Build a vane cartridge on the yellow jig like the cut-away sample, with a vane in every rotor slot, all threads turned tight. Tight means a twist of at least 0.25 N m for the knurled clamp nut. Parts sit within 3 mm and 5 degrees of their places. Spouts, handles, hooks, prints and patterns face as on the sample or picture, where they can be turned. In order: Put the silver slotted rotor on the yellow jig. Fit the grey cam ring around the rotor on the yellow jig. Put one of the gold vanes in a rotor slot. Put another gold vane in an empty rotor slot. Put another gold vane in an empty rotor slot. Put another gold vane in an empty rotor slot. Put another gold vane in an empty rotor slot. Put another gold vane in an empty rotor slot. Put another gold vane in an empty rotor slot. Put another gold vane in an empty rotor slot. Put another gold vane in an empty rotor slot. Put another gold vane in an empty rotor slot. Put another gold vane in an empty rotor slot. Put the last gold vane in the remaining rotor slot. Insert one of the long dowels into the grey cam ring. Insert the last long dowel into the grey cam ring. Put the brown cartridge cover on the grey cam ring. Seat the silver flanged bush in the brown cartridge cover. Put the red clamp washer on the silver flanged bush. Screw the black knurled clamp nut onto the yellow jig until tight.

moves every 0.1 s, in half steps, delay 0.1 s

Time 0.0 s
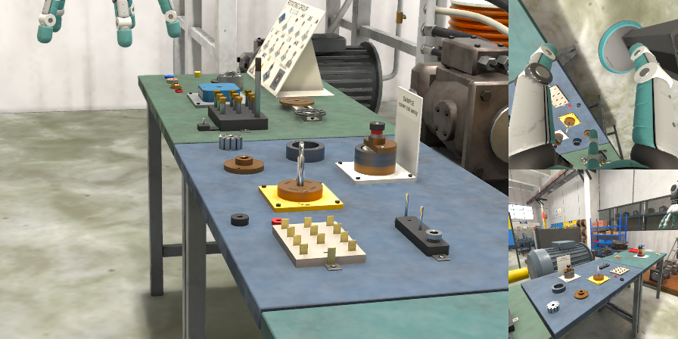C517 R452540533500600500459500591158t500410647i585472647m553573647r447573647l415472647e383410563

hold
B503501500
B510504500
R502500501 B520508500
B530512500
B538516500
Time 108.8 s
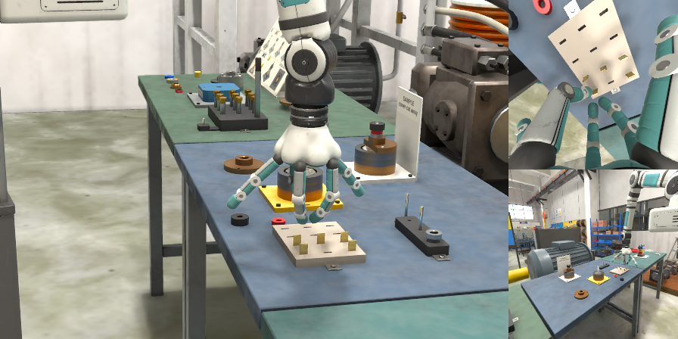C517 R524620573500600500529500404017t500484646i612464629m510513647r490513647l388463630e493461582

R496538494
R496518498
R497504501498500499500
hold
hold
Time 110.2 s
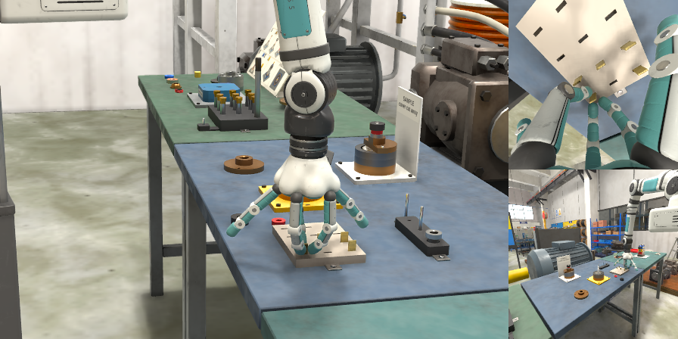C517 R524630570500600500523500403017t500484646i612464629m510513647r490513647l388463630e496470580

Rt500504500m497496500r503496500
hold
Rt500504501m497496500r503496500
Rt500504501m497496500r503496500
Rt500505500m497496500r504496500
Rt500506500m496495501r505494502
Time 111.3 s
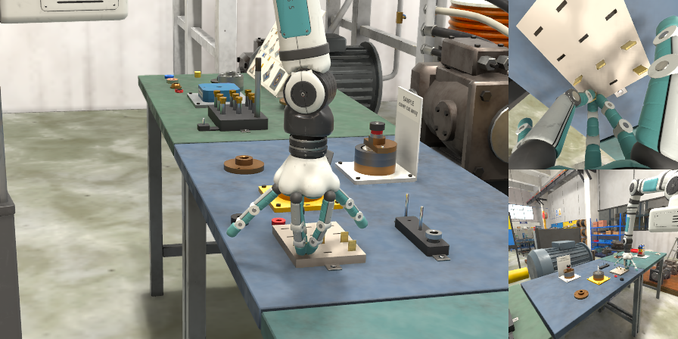C517 R524630570500600500523500403002t500491647i611464631m507507649r494507649l389464631e496470580

R497490501i494502505r503497497l503501502
R498480499i494502504l504501503
R498472499i496501503
R497470501t500502499i497501502
R497470501
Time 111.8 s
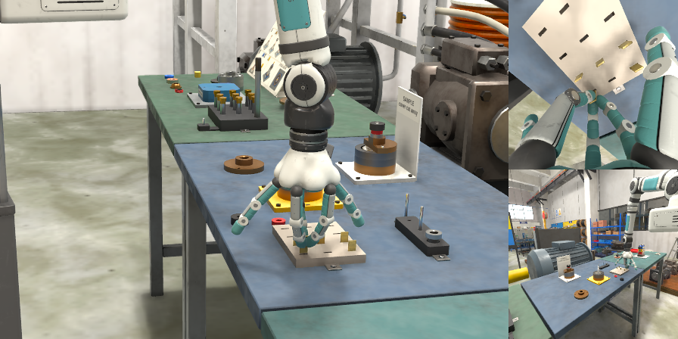C517 R524626570500600500523500403003t500492646i603467637m507508647r494508648l396466637e494466580

R497478501
R497488501l501500501
hold
Rl501500500
Rl499500499
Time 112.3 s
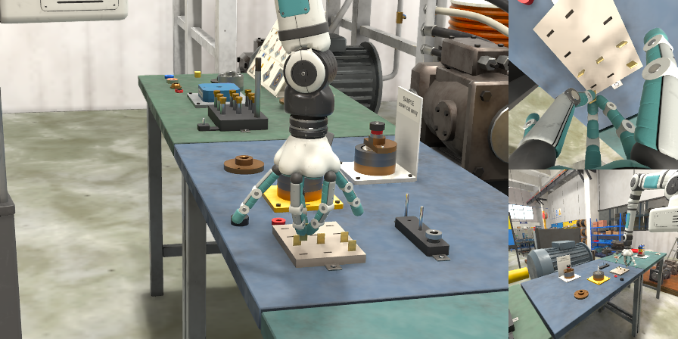C517 R524622570500600500523500403003t500492646i602467638m507508647r493508648l398467638e493462581

Rl499500499
R498496499l500501500
R499492502l501500500
R498486506500498500500
R498472521501492498500
R498458540501484498500
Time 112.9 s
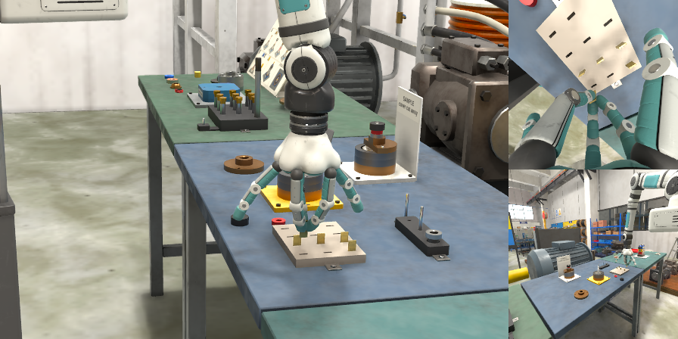C517 R524620571500600500524500403003t500492646i602467638m507508647r493508648l399467638e493461581

R498454565500474500500
R498454584499466502500
R499458598500462500500
R499464602500462500500
R497470601500460500500
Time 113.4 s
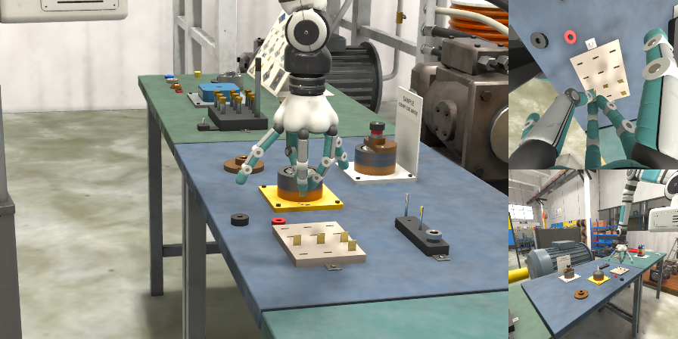C517 R524608592500600500551500414003t500492646i602467638m507508647r493508647l399467638e490450595

R499474602502460501500
R499480602502458501500
R498484604502458501500
R498490606500458500500
R500498605501458498500
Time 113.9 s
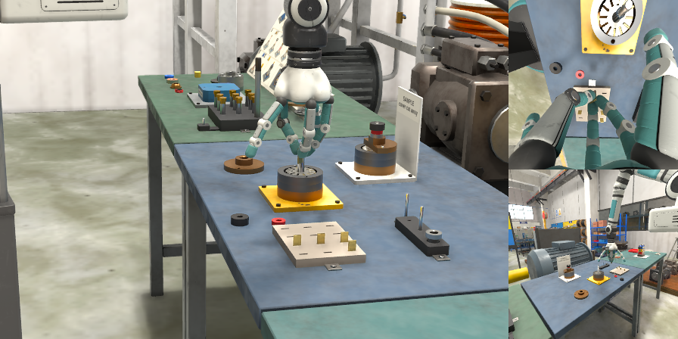C517 R524603620500600500580500440003t500492646i602467638m507508647r493508647l399467638e487445614

R500512600502460501500
R500526590502464501500
R499540563502476501500
R499546532503486499500
R500534511
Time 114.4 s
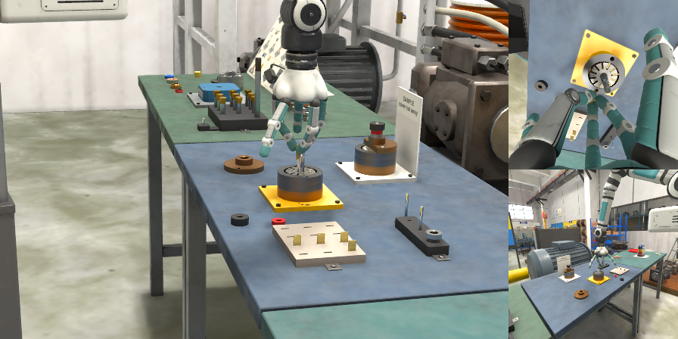C517 R524610643500600499594500467003t500492646i602467638m507508647r493508647l399467638e488451631

R500518500
hold
R499500497500500500500
hold
hold
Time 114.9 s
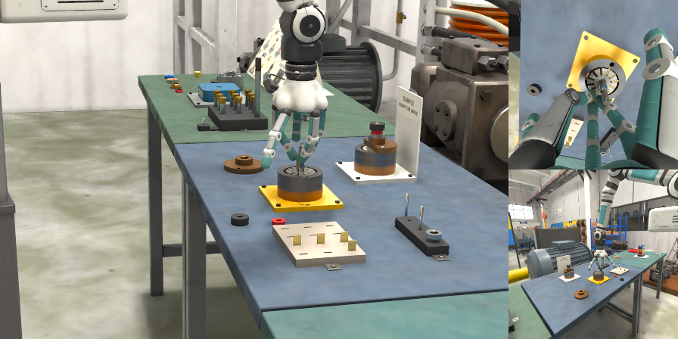C517 R524613644500600500595500469003t500492646i602467638m507508647r493508647l399467638e490455632

hold
hold
R497498497
R498498495
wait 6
R498506499
R498514499
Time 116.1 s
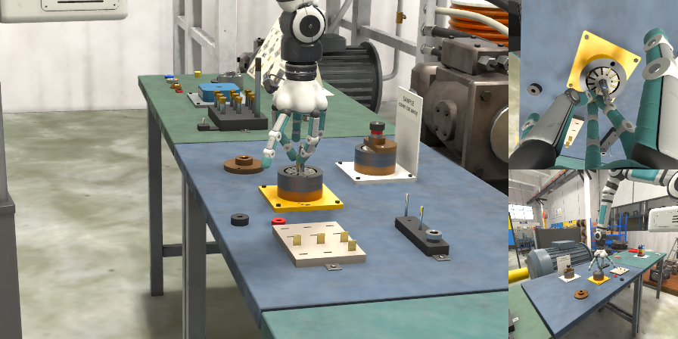C517 R524613644500600500595500469003t500492646i602467638m507508647r493508647l399467638e490455632

R498514499
R499510497
R499510497
R499512497
R500512500
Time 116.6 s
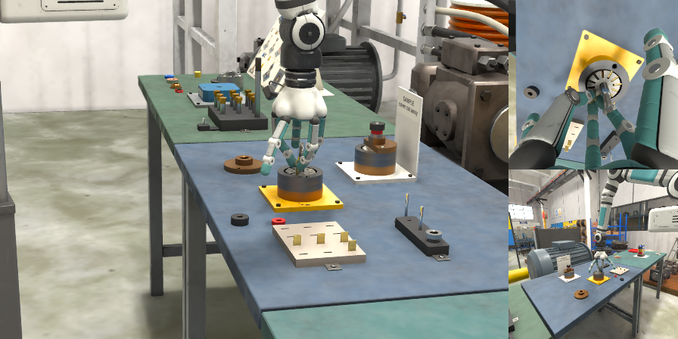C517 R524617644500600500595500469003t500492646i602467638m507508647r493508647l399467638e492458633

R500508500
R498504499
hold
hold
hold
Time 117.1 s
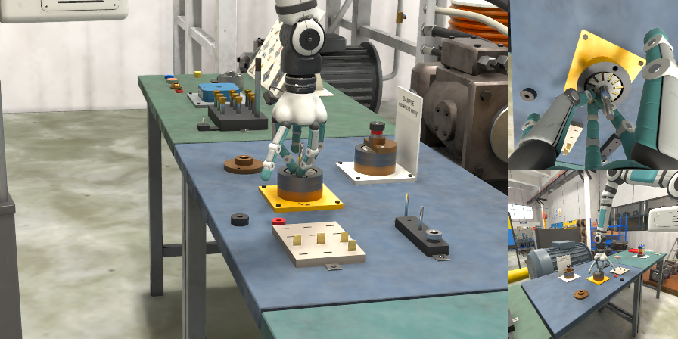C517 R524619644500600500595500469003t500492647i602467638m507508647r493508647l399467638e492460633

Rt500501499m498498499r502498499
R499496497t500501500m500499500r500499500
Rt500499500m500501500r500501500
Rm500501500r500501500
R498492499t500499499m501501499r499501499
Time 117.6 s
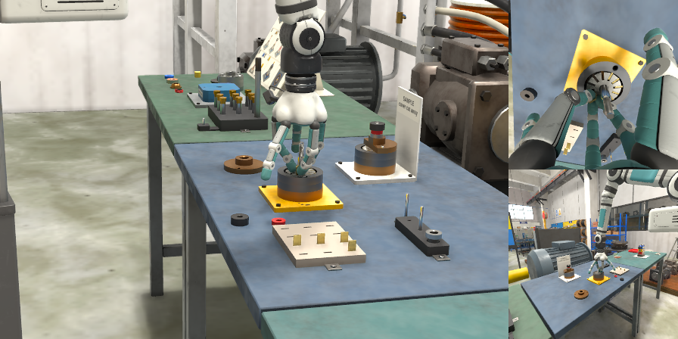C517 R524619644500600500595500469005t500491647i602467638m507508648r493509648l399467638e492460633

R499484497t500498500
R501464487500504500500t500495500i501500500m503504500r497504500l499500500
R505448474500510500500t500494500i506498496m503505500r497505500l494498496
R513446445500522500500i508497494m502504500r498504500l492498494
R521456416500534500500i507498494l492498494
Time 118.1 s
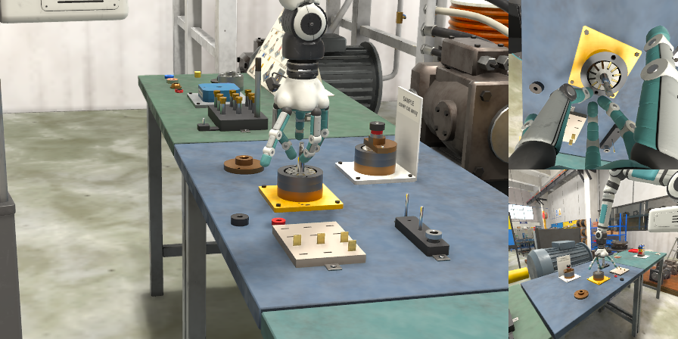C517 R525611640500600500593500463015t500485646i606466635m510512647r490512647l396466636e490454630

R527472398500542500500i505498495l494498495
R529488393500544500500l496499497
R529500393500546500500l498499498
R527508392500546500500
R527514394500544500500i501500499r501500499
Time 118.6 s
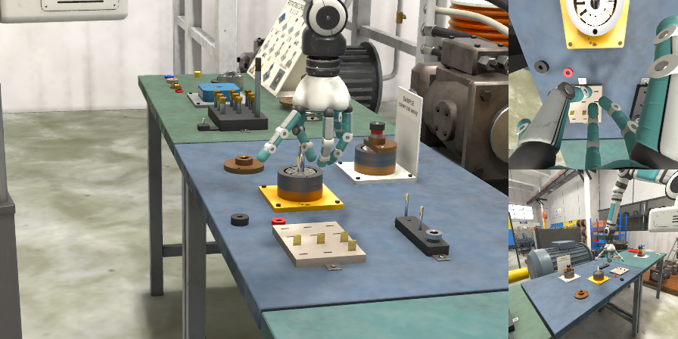C517 R533606613500600501571500429017t500484646i612463630m510513647r490514647l388463630e491450612

R527520394498542499500l498499498
R528528396498542499500m499500500l497499497
R525536402500542500500
R523548407500540500500l499500499
R520558419498534499500l498500498
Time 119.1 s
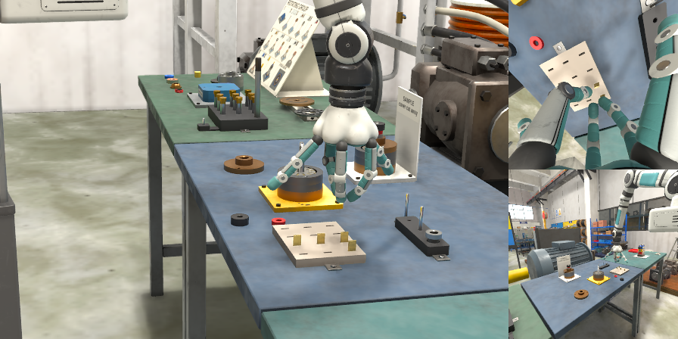C517 R541614584500600501537501407017t500484646i613463629m510514647r491513646l388463630e495459594

R512564446498522499500
R508560473498512499500
R502542490
R498520499
hold
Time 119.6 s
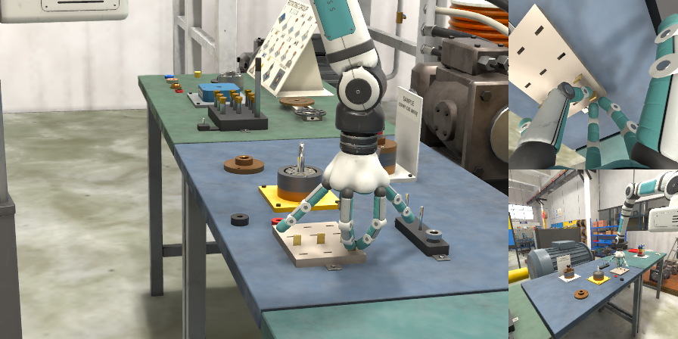C517 R544629574500600500522500403017t500484646i613463629m510513647r491513646l389464631e499475585

R497500501
hold
hold
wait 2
R497496503
hold
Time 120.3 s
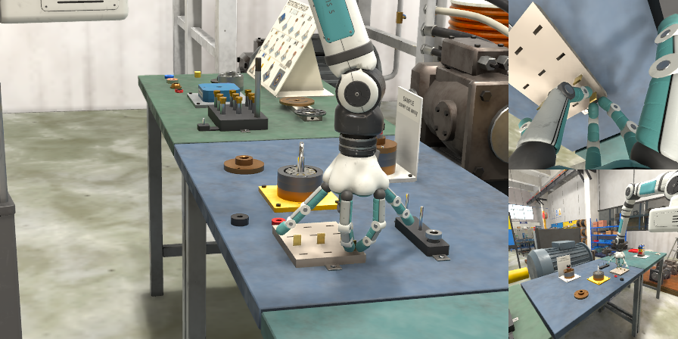C517 R544630574500600500523500403017t500484646i613463629m510513647r491513646l389464631e499476586

hold
hold
Rt500503500m498496499r501498500l498499498
Rt500504500m497495499r502496500
Rt500504500
Rt500505500m497496500r503496500
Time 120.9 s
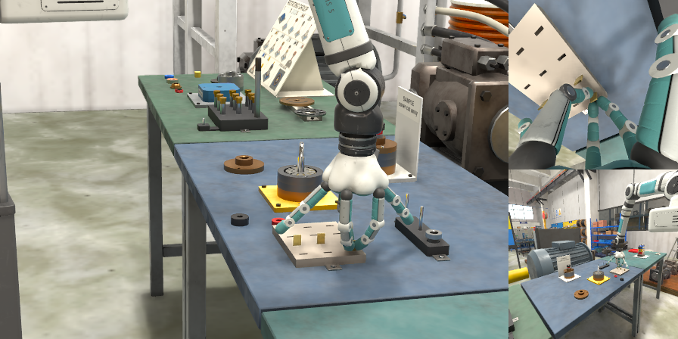C517 R544630574500600500523500403011t500487646i613463629m508510646r492511646l388464630e499476586

Rt500504500m497497500r503496500
Rt500505500m497496500r503496500
Rt500505500m496495502r504495500
Rt500499500m499500499r505494501
Rt500503498i499500501m496496496r504496498l501500500
